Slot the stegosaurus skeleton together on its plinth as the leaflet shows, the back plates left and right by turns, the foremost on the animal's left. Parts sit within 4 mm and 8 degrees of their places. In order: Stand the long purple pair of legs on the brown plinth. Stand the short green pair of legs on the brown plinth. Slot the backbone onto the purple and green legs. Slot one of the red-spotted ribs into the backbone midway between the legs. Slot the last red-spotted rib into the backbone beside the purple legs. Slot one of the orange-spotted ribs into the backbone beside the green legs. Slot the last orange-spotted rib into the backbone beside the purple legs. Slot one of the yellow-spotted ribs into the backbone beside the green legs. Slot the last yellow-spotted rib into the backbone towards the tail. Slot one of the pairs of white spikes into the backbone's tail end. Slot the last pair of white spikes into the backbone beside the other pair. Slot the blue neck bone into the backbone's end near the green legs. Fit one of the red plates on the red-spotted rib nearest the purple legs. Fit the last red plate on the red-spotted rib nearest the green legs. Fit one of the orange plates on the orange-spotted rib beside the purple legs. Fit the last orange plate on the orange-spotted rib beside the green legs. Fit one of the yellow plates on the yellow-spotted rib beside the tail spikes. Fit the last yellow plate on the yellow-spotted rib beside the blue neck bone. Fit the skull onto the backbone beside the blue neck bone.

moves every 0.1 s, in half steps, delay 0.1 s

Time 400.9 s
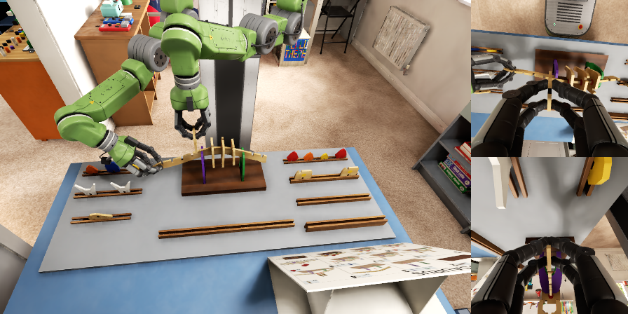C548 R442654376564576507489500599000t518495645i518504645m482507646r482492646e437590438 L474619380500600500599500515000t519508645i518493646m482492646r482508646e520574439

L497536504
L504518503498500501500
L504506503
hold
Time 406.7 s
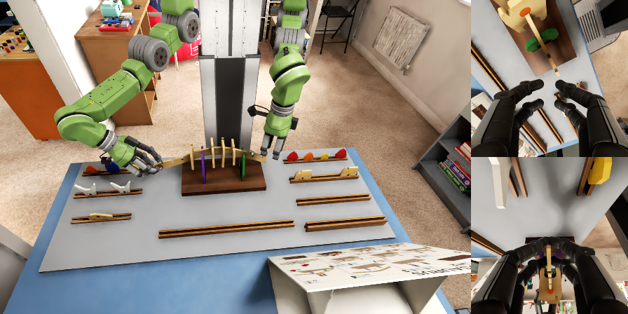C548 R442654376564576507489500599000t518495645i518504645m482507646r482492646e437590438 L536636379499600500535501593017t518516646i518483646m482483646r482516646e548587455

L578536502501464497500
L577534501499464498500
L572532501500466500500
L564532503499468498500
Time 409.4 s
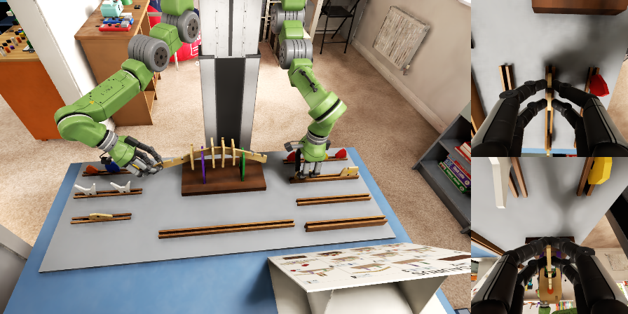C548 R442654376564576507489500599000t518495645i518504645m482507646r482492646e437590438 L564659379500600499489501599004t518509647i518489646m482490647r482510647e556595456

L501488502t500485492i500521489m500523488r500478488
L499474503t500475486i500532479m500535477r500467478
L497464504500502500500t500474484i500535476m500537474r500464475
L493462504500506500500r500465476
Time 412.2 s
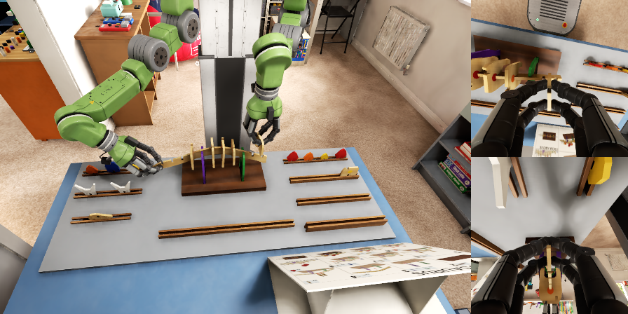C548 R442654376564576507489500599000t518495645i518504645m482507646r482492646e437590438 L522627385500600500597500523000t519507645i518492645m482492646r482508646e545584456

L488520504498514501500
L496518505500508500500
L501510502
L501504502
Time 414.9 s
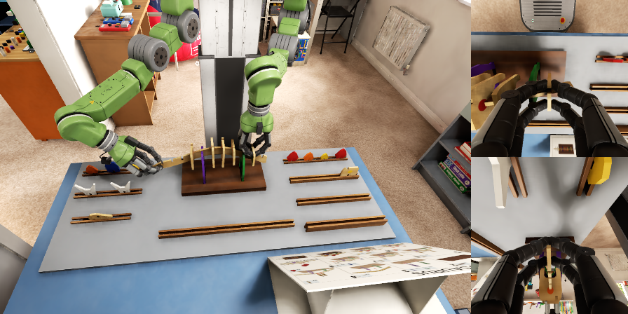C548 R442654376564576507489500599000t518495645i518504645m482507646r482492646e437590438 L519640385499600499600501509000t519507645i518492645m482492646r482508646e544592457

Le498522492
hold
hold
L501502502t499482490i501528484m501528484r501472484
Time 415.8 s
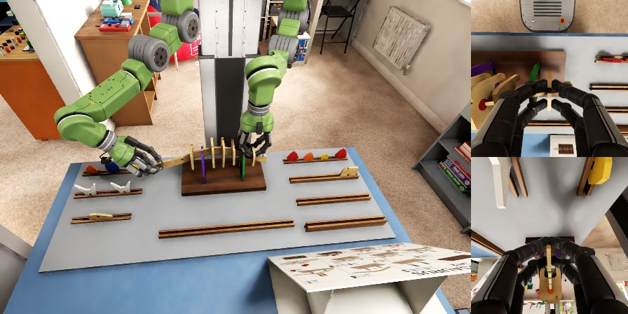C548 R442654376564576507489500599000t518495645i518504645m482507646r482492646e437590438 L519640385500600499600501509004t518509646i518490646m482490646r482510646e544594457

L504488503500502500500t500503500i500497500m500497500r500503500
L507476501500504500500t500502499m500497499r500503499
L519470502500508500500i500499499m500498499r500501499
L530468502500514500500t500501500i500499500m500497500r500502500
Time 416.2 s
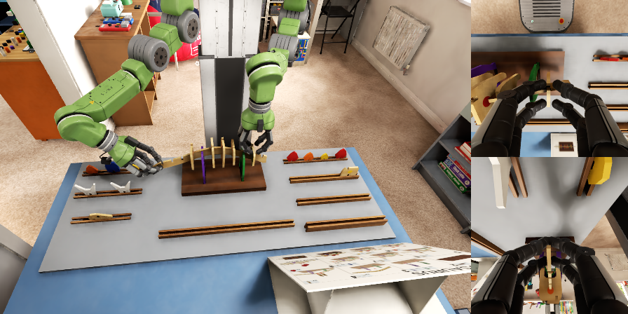C548 R442654376564576507489500599000t518495645i518504645m482507646r482492646e437590438 L520637385500600500600500507009t518512645i518487646m482488646r482513646e544593457

L544472502500522500500t500503501i500497501m500496501r500503501
L556476500500528500500t500504501r500504501
L567484499500534500500
L571492502500536500500i500498500
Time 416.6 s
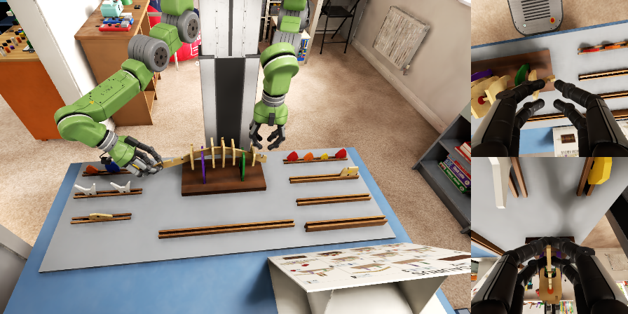C548 R442654376564576507489500599000t518495645i518504645m482507646r482492646e437590438 L530631385499600500600501490015t518515646i518485647m482484646r482515646e547590458

L572496501500536500500t500501500
L572500501501536497500
L572504501501536497500e517500502
Re500502500 L571508502499538498500e517496502
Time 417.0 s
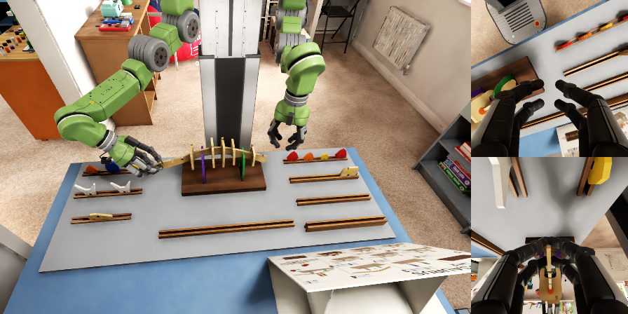C548 R442654376564576507489500599000t518495645i518504645m482507646r482492646e437590438 L545631385500600500594500465017t518516646i518483646m482484647r482516646e550592458

L571510502500538500500e518498504
L572514501500538500500e517508498
Re500500500 L572514499499536498500e516508496
L572516501499536498500
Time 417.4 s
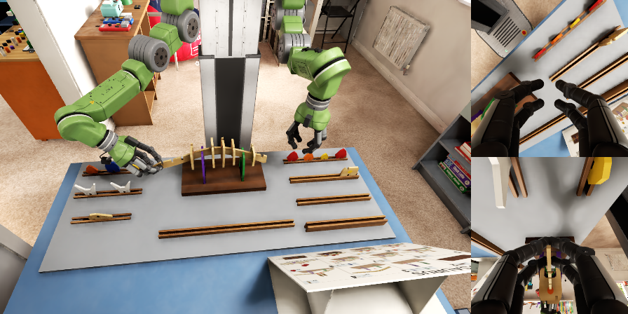C548 R442654376564576507489500599000t518495645i518504645m482507646r482492646e437590438 L559634385499600500581501441017t518516646i518483646m482484647r482516646e554592459

L572516501499536498500
L571520502499538498500
L571520502499538498500
L572520501500538500500
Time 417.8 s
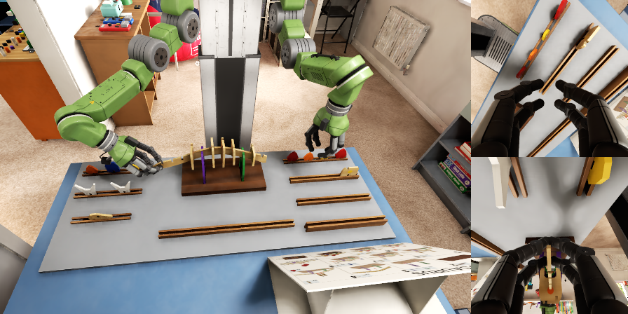C548 R442654376564576507489500599000t518495645i518504645m482507646r482492646e437590438 L574638384500600500563500422017t518516646i518483646m482484647r482516646e558595457

L572520501500536500500
L571522502499536498500
L570522500497536499500
L570522500497536499500
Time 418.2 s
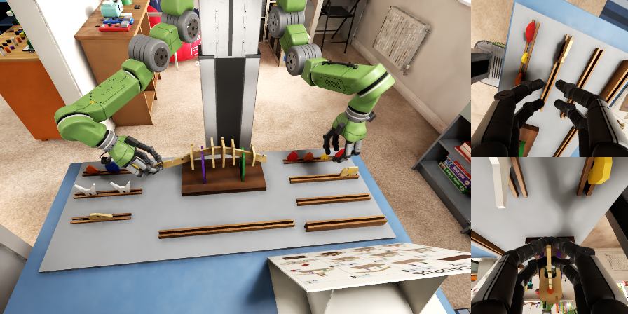C548 R442654376564576507489500599000t518495645i518504645m482507646r482492646e437590438 L589642384499600500540501408017t518516646i518483646m482484647r482517646e563599454

L566524502499536498500
L559524501499532498500
L546524501499524498500
L535526502499516498500
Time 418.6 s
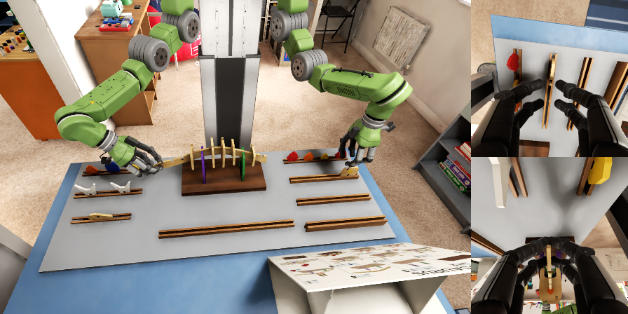C548 R442654376564576507489500599000t518495645i518504645m482507646r482492646e437590438 L602647384499600500517500402017t518516646i518483646m482484647r482517646e568602451

L519524502499510498500
L508518503
L501508502500502500500
L501502502
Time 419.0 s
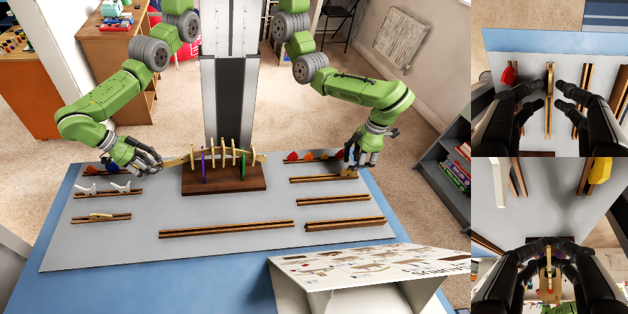C548 R442654376564576507489500599000t518495645i518504645m482507646r482492646e437590438 L605652384500600500511500401017t518516646i518483646m482484647r482517646e570604451

hold
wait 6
L498498501
hold
L499500503
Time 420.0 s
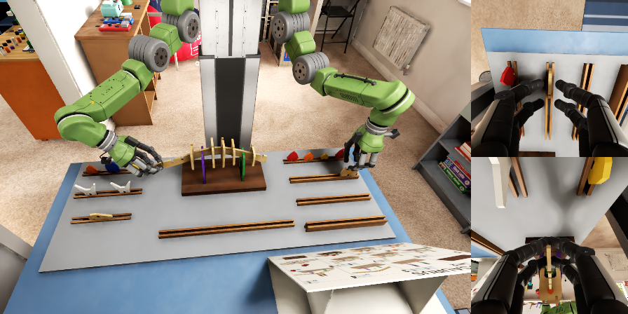C548 R442654376564576507489500599000t518495645i518504645m482507646r482492646e437590438 L605652384500600500511500401017t518516646i518483646m482484647r482517646e570604451

hold
hold
L498506501
L496516502499500498500
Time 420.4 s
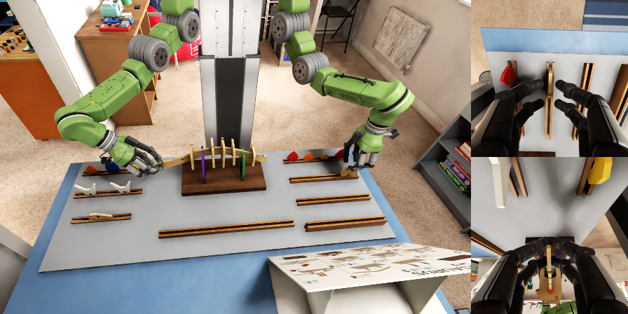C548 R442654376564576507489500599000t518495645i518504645m482507646r482492646e437590438 L605652384500600500511500401017t518516646i518483646m482484647r482517646e570604451

L496522502
L499524503t500498500i500502500m500503500r500498500
L501520502t500496500i500505500m500505500r500495500
L501514502m500505500
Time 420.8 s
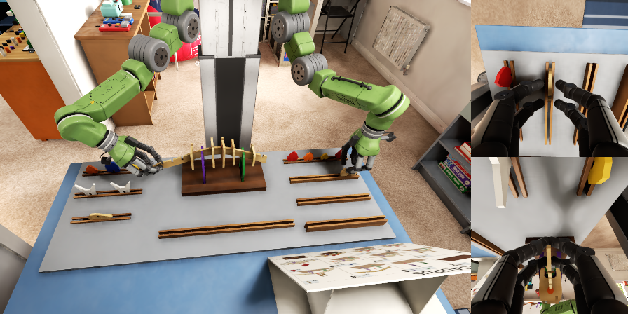C548 R442654376564576507489500599000t518495645i518504645m482507646r482492646e437590438 L604656384501600500511500401017t518516646i518483646m482484647r482516646e569606451

Lt500496500i500505500m500505500r500495500
Lt500496500i500505500m500505500r500495500
Lt500496500i500505500m500505500r500495500
Lt500496501i500505500m500505500r500495500
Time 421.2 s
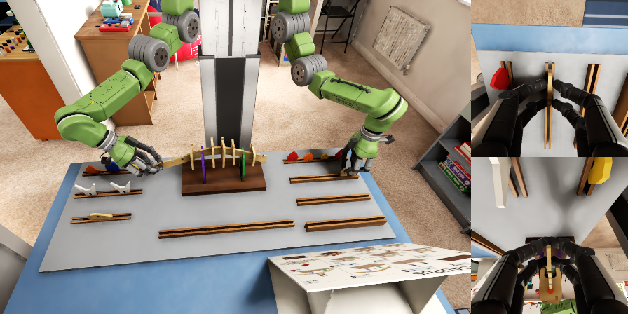C548 R442654376564576507489500599000t518495645i518504645m482507646r482492646e437590438 L605658384501600500511500401006t518511646i518489647m482490647r482511647e569607452

Lt500497499i500506497m500507497r500493497
Lt500487493i500521489m500522488r500478489
L502490504t500477486i500533478m500534477r500466478
L499476503t500475484i500536475m500537473r500463474
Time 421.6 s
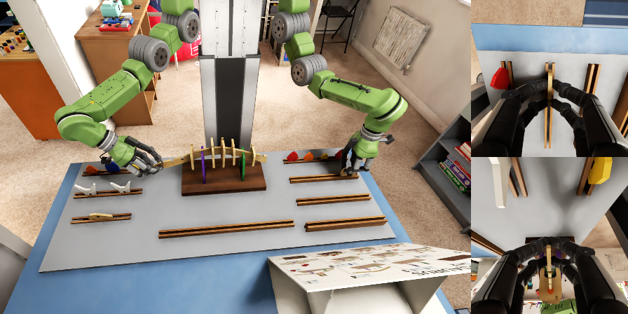C548 R442654376564576507489500599000t518495645i518504645m482507646r482492646e437590438 L605658384501600500511500401002t518509646i518492646m482492647r482509647e569607452

L494464501498498501500i500535476m500536474
L485458497500494500500m500536475
L464454492500488500500
L438452485501480497500t500477486
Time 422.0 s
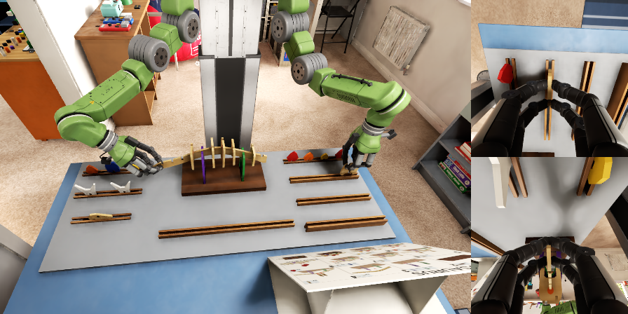C548 R442654376564576507489500599000t518495645i518504645m482507646r482492646e437590438 L603652383501600499513499401000t518508645i518492646m482493646r482508646e569605451

L410448479501472497500
L387448473499464498500
L374446470499458498500
L368446471499456498500
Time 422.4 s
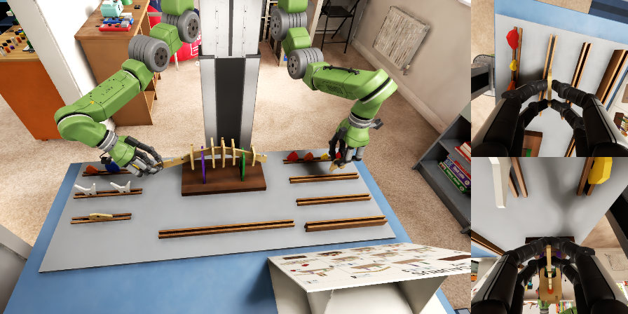C548 R442654376564576507489500599000t518495645i518504645m482507646r482492646e437590438 L586642379503600499531499405000t518508645i518492646m482493646r482508646e563599451

L365444473499456498500
L365446478499456498500
L364446480499456498500
L366446484499456498500
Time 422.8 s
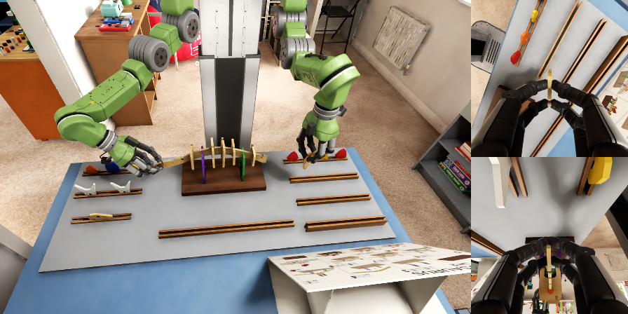C548 R442654376564576507489500599000t518495645i518504645m482507646r482492646e437590438 L559631373506600500559497419000t518508645i518492646m482493646r482508646e554589447

L365448491497456499500
L364452494497456499500
L362458499497456499500
L364462503497456499500
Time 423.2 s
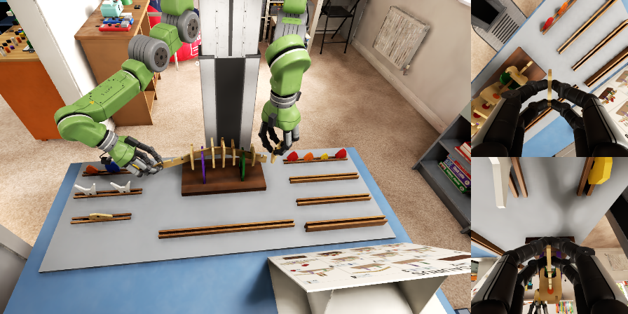C548 R442654376564576507489500599000t518495645i518504645m482507646r482492646e437590438 L530620370508600500581494441000t518508645i518492646m482493646r482508646e543577443

L365468509496456497500
L364476512496456497500e433460479
Re499498498 L362486517495456498500e427478477
Re499496498 L363496519495456498500e425488478
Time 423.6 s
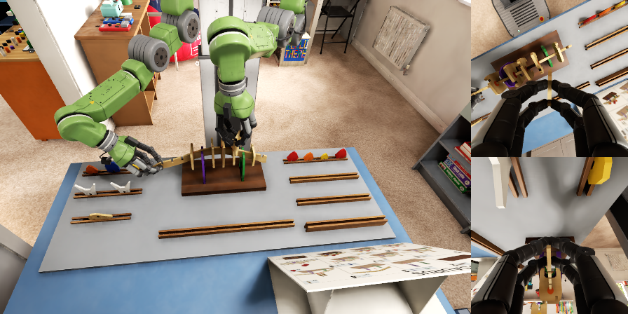C548 R442654376564576507489500599000t518495645i518504645m482507646r482492646e437590438 L502614371511599501595490469000t518508645i518492646m482493646r482508646e530567438

L369510521495458498500
L378522521496462500500
L401536518496468500500
L427546515496476500500
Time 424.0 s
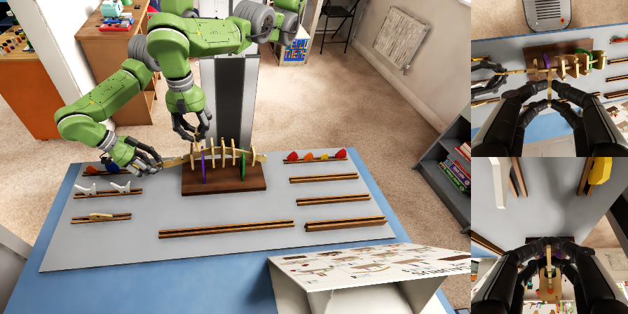C548 R442655376564576507489500599000t518495645i518504645m482507646r482492646e437590438 L474616375513599502599487498000t518508645i518492646m482493646r482508646e514563434

L457552509496484502500
L480552506
L496542502499498503500
L503530501
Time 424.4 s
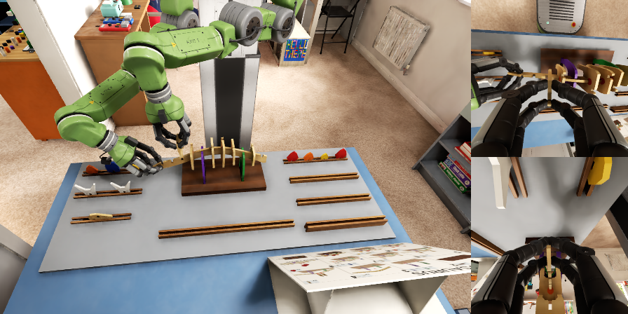C548 R442655376564576507489500599000t518495645i518504645m482507646r482492646e437590438 L463626377513599502599487511000t518508645i518492646m482493646r482508646e507565433

L503514501
hold
hold
hold
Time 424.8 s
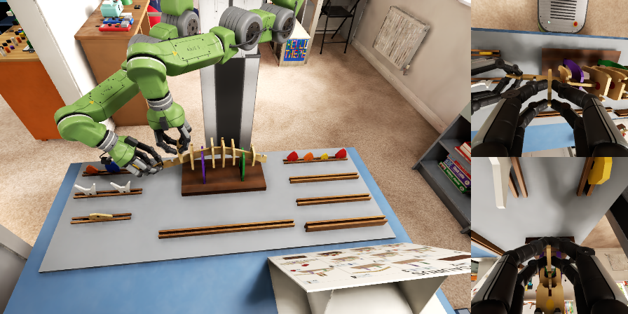C548 R442654376564576507489500599000t518495645i518504645m482507646r482492646e437590438 L463630377512599502599487511000t518508645i518492646m482493646r482508646e507567433

hold
hold
hold
hold
hold
L504498503
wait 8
L503504505
L503510505
L503512505
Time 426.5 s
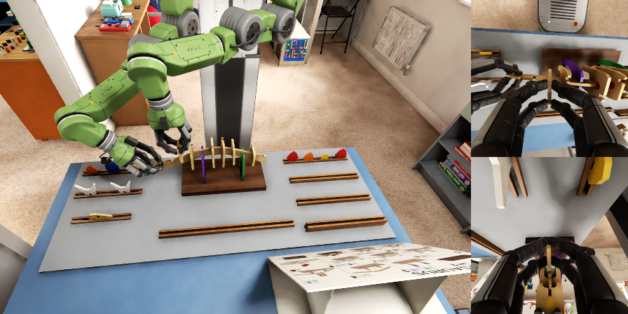C548 R442654376564576507489500599000t518495645i518504645m482507646r482492646e437590438 L463630377512599502599487511000t518508645i518492646m482493646r482508646e507568433

L502512504
L504514503
L504518503
L504516503
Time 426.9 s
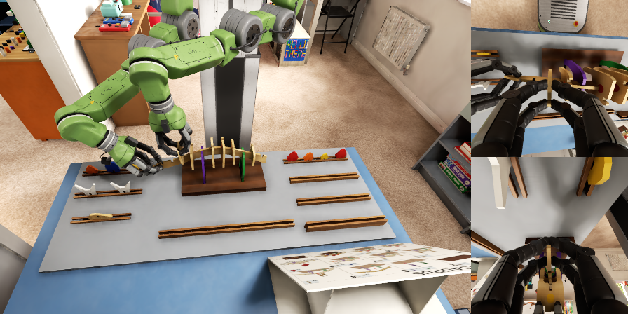C548 R442655376564576507489500599000t518495645i518504645m482507646r482492646e437590438 L463633377512599501599487511000t518508645i518492646m482493646r482508646e508569433

L501512502
L502510504
L504508503
L504508503
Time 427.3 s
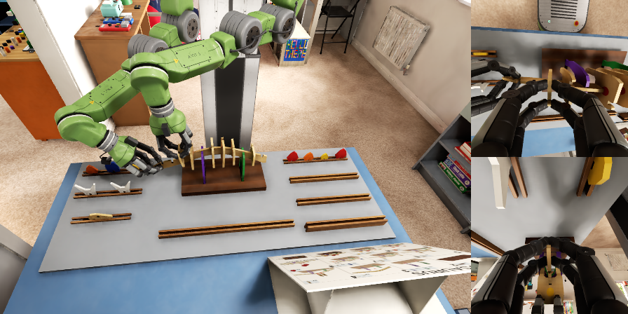C548 R442655376564576507489500599000t518495645i518504645m482507646r482492646e437590438 L463635377513599502599487511000t518508645i518492646m482493646r482508646e507570433

L504510503
hold
hold
hold
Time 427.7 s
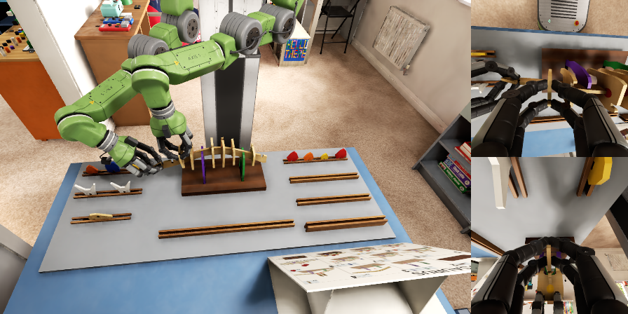C548 R442655376564576507489500599000t518495645i518504645m482507646r482492646e437590438 L463637377512599502599488511000t518508645i518492646m482493646r482508646e507571433

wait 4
Lt500488494i500519491m500520490r500480490
L504498503t500499500i500501500m500501500r500499500
Lt500501500i500499500m500499500r500501500
Lt500501500i500499500m500499500r500501500
L502496504t500502499i500499499m500499499r500501499
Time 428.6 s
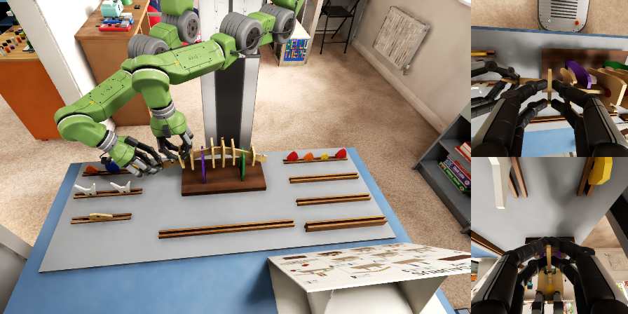C548 R442655376564576507489500599000t518495645i518504645m482507646r482492646e437590438 L463636377512599502599487511004t518510646i518490646m482490647r482510647e508571433

L502492504i500499499m500499499r500501499
L500486504500500504500t500502499i500499499m500499499r500501499
L501480506497500508500t500500501i500501500m500502500r500498500
L502478508498500510500t500498502i500502501m500503501r500497501
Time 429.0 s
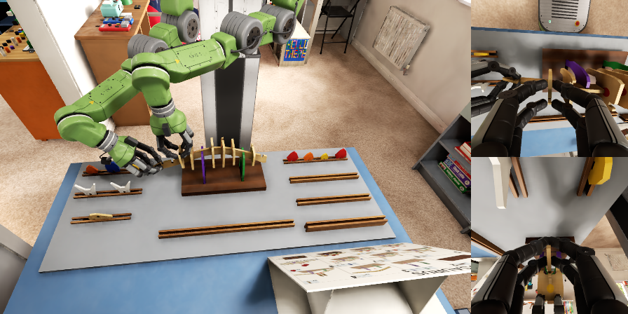C548 R442654376564576507489500599000t518495645i518504645m482507646r482492646e437590438 L463635377511599501599489511007t518512645i518489645m482489646r482511646e508571433

L502482508498500510500
L501488506499500507500t500496500i500503500m500504500r500496500
L502496504t500494500i500504500m500505500r500495500
L501502502i500504500
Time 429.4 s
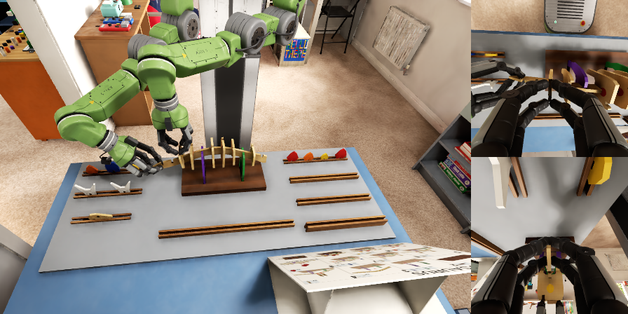C548 R442654376564576507489500599000t518495645i518504645m482507646r482492646e437590438 L463632378505600500599495511001t518508647i518492646m482493647r482508647e511572436

L501504502t500498500i500502501m500501500r500499500
L505504504t500489495i500516493m500517492r500483492
L509504504t500494497i500508496m500509496r500491496
L511506503t500496498i500506497m500507497r500493497
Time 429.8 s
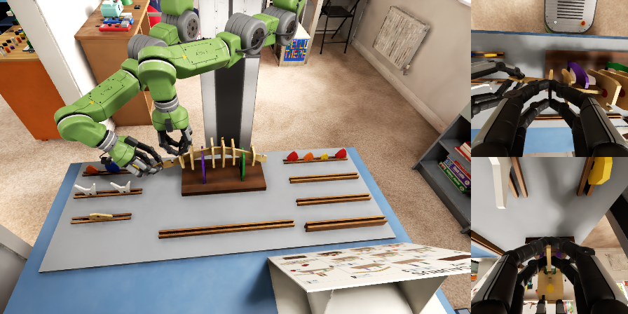C548 R442654376564576507489500599000t518495645i518504645m482507646r482492646e437590438 L463633378505600500599495511000t518505647i518494647m482495647r482506647e511572436

L508506503t500492496i500511495m500513494r500487494
L508510503t500482490i500526485m500527484r500473484
L506512503t500473483i500537474m500538472r500462473
L505514504i500537474m500539472r500462472
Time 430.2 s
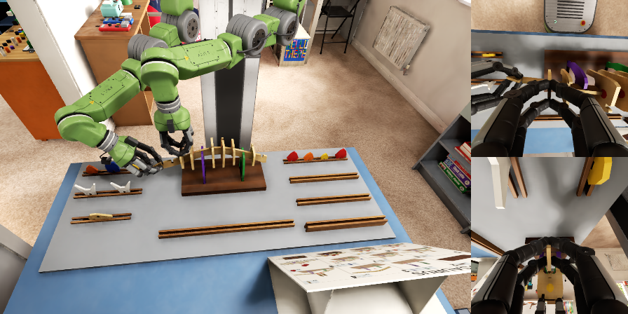C548 R442655376564576507489500599000t518495645i518504645m482507646r482492646e437590438 L464634378505600500599495511000t518504646i518494646m482495647r482505647e512573436

L504512503t500474483
L504510503i500537474
hold
hold
hold
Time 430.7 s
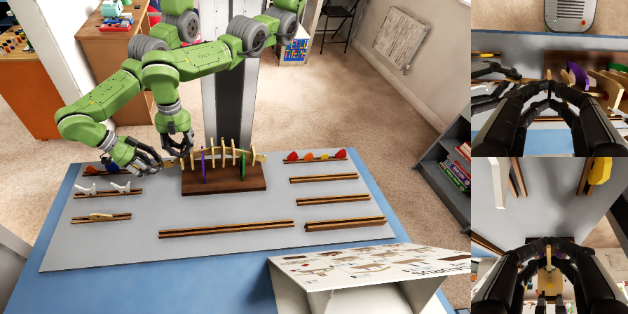C548 R442655376564576507489500599000t518495645i518504645m482507646r482492646e437590438 L464635378505600500599495511000t518503646i518494646m482495646r482505646e512574436

hold
Rt500512493i500481490m500479489r500520490 L504498503
Rt500499500i500499500m500499500r500501500 L504490503
Ri500501500m500501500r500499500 L508482503e502500499
Rt500499500i500502500m500501500r500499500 L515474503
R502498504t500499499i500502499m500501499r500499499 L532472506m500538472
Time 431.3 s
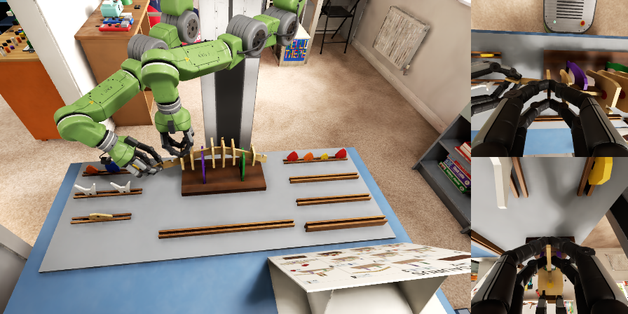C548 R442654376564576507489500599000t518492646i518505646m482509647r482490647e437590438 L464634378505600500599495511000t518503646i518494646m482496646r482505646e512574436

R499496503t500498499i500502499m500502499r500498499 L549466508501500502500
R496492502t500493500i500508500m500508499r500493499 L571466511499500503500
R494486501t500493501i500509501m500507500r500492500 L588466513499500503500
R488480502r500495501 L599472514501500502500t500478485i500533477m500534476r500466476
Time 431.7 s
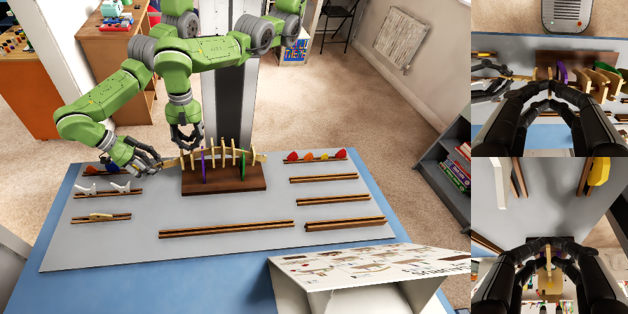C548 R441654376564576507489500599003t518490645i518509645m482511646r482487646e437590438 L473627379503600500599497511000t518503646i518494646m482496646r482505646e519574440

R485476501t500497501r500499501 L602478515501500502500t500484490i500525485m500526484r500474484
R487482500499500503500i500502501 L597486513501500502500t500491495i500515492m500516491r500484491
R490488498499500507500 L585494512501500502500t500499498i500505497m500506496r500494496
R488490495497500513500 L565504509501500502500t500500499i500502499m500503498r500497498
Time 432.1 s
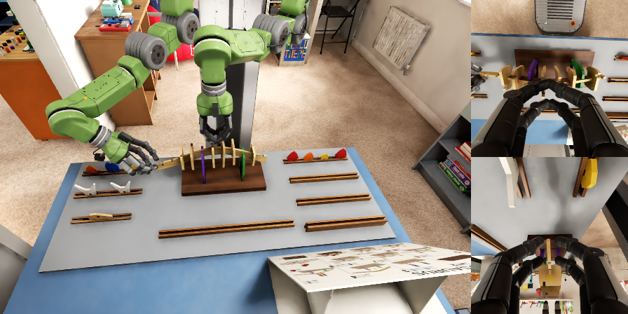C548 R439650375564577507489500599016t518484646i518516646m482516646r482482646e436588438 L493623382501600499599499511000t518504646i518494646m482495647r482505647e531575447

R481488490497500520500 L547514507t500500499i500501499m500503498r500497498
R475488486499500528500 L528520506r500497498
R468488483497500533500 L513520504i500502499
R465488480496500536500 L505512502
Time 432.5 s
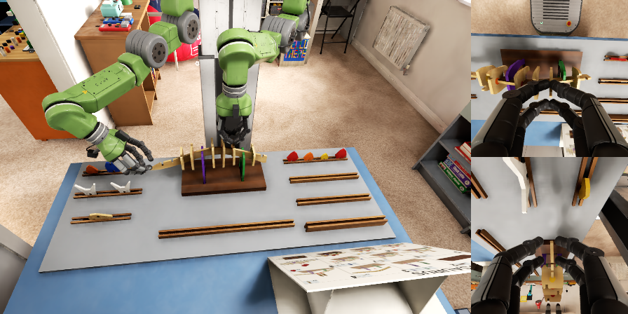C548 R434648373553584506489500599017t518484646i518517647m482516646r482483646e437586438 L503625383500600500599500511000t518507646i518493646m482494646r482506646e537578451

R465490480495500539500 Lm500503498
R464492478495500539500
R465496480495500539500 Lt500498499
R468500481496500536500 Li500503499
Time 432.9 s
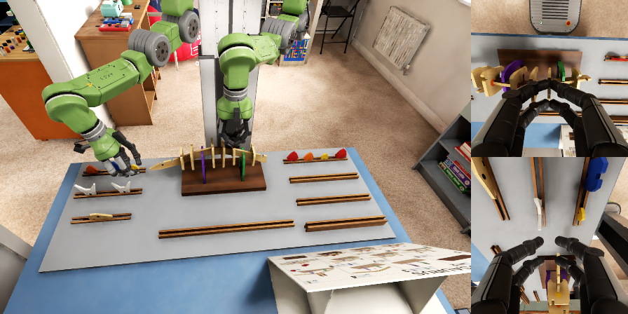C548 R426647368529596503489500599017t518484646i518517647m482516646r482483646e439585437 L504627383500600500599500511000t518507646i518493646m482494646r482507646e537579451

R468504483497500533500
R475512486497500529500
R481516490496502522500
R490520494498500514500
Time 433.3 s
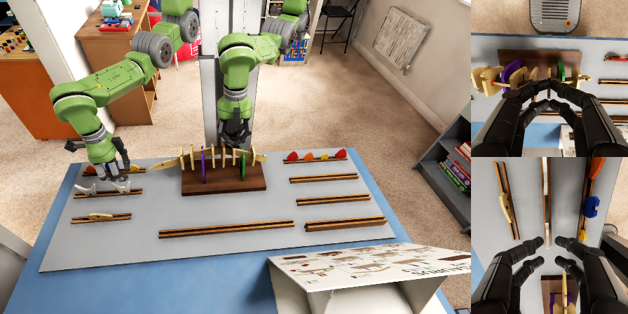C548 R418648364507600501489500599017t518484646i518517647m482516646r482483646e441587436 L504627383500600500599500511000t518507646i518493646m482494646r482507646e537579451

R496518500499500507500
R501510502
hold
R501498502
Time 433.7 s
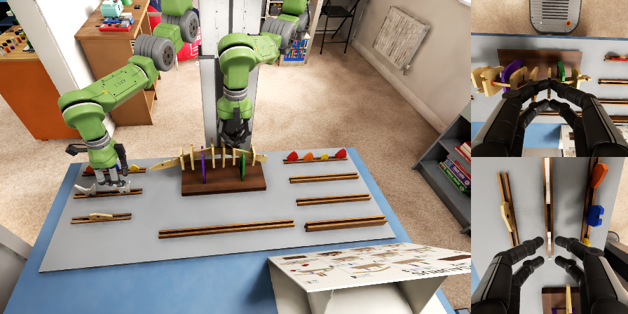C548 R417652363500600500489500599017t518484646i518517647m482516646r482483646e442589436 L504627383500600500599500511000t518507646i518493646m482494646r482507646e537579451

hold
Lt500497499
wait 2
R504510503 L501506502
R504524503 L500512500
R504534503e499506498 L501512502e500518496
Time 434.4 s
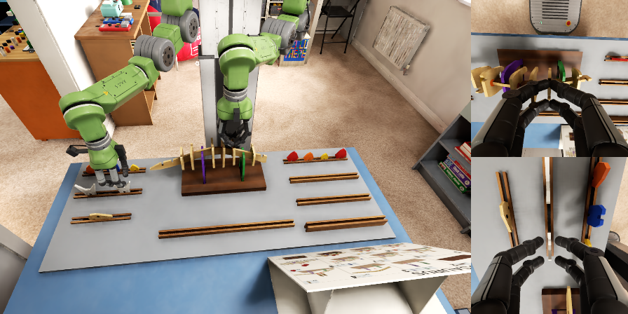C548 R417654363500600500489500599017t518484646i518517647m482516646r482483646e442589436 L503628383500600500599500511000t518506646i518493646m482494646r482507646e537579451

R504534503t500502500i500497500m500498500r500503500e499498498 L501508502e500520496
R504528503t500504500i500495500m500496500r500505500e499494498 L502506504e501516497
R501518502t500504500i500495500 L503504501501498502500i500504499e501510497
R501508502t500504500i500495500m500496500r500505500 L504504503
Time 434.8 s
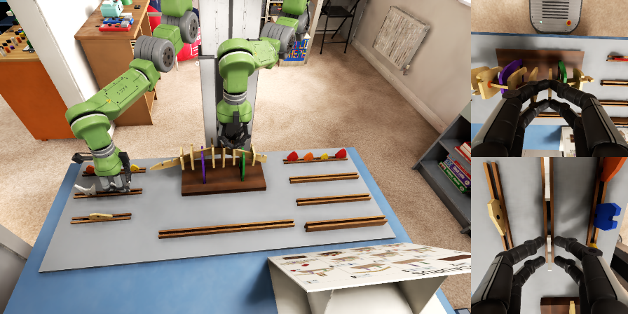C548 R417661363500600500489500599011t518486646i518514647m482514646r482486647e442589436 L503629383500600500599500511000t518506646i518493646m482494646r482507646e537582451

Rt500504500i500495500m500496500r500505500 L504504503500500500500
Rt500504500i500495500m500496500r500505500 Lt500488494i500517491m500518491r500483491
Rt500504500i500494500m500496500r500505500 L501504502t500486494i500519490m500520490r500481490
Rt500501500i500498499m500499500r500501500 Lt500491496i500513494m500514494r500487494
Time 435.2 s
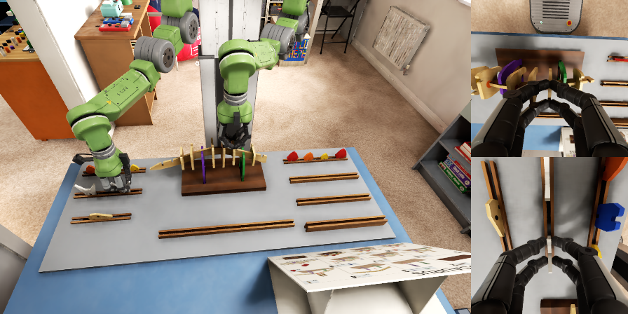C548 R417661363500600500489500599004t518490647i518510647m482511647r482490647e442590436 L503630383500600500599500512000t518505645i518494646m482494645r482506645e537583451

R501496502t500510495i500484492m500486493r500515493 Lt500492497r500487495
R503488501t500520489i500471482m500472484r500528483 Lt500491496i500514494m500515494r500485494
R504478503500502500500t500527483i500462473m500463475r500537474 Lt500490496i500516493m500516493r500484493
R506470503500508500500m500465476 Lt500489495i500517492m500518492r500482492
